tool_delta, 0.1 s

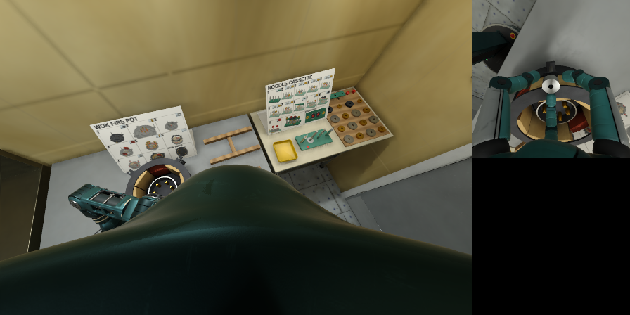R -451 775 44, 0 100 1, -45 -1 89, 43, tips 0 -30 152, 26 15 152, -26 15 152. Base. Camera 911, 0 91 41, 100 0 0

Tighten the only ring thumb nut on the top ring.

R501499499500499474486t500509500i492496500m508496500 B500500500
